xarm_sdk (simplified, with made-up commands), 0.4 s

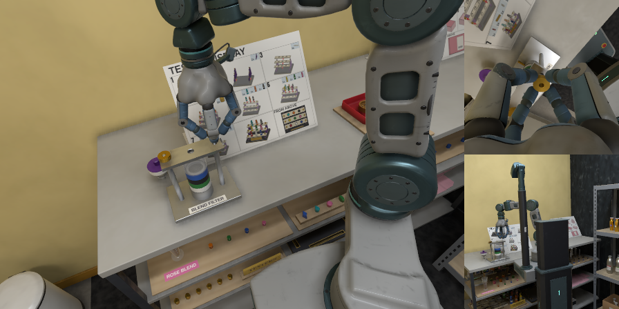R 420 198 201, 0 0 -100, -100 2 0, 24, tips 0 -22 157, 21 0 156, 0 21 156, -22 0 157. Base. Camera -35 208 553, 72 -7 -69, -20 -97 -11
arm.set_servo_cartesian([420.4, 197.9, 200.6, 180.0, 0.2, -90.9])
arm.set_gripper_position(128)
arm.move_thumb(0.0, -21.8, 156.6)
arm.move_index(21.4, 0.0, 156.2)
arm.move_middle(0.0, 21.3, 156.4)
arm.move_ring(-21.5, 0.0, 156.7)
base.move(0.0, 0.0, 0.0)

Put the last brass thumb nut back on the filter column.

arm.set_servo_cartesian([420.0, 197.9, 190.2, 180.0, 0.2, -90.9])
arm.set_gripper_position(45)
arm.move_thumb(0.0, -17.7, 154.7)
arm.move_index(14.8, 0.0, 153.5)
arm.move_middle(0.0, 15.0, 153.5)
arm.move_ring(-15.9, 0.0, 154.1)
